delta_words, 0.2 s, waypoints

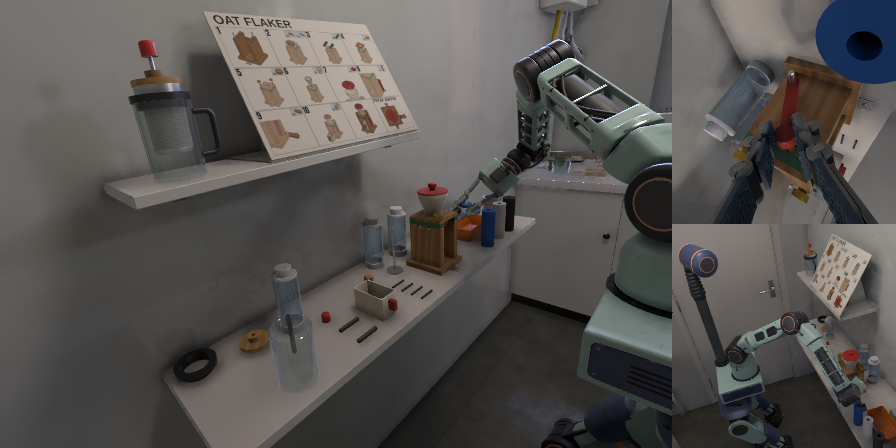R 336 344 981, -80 59 -8, 54 65 -54, 20. Base. Camera 480, -4 33 94, 99 11 0

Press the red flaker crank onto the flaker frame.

R right 0 tipaway 0 close 10 B500500500
